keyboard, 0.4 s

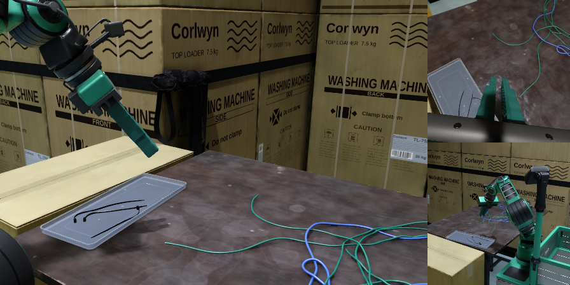R -117 222 691, 53 81 26, 36 6 -93, 10. Camera 383, 0 29 96, 100 -1 0

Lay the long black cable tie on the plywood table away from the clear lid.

> a72 f46 w45 k3 q11
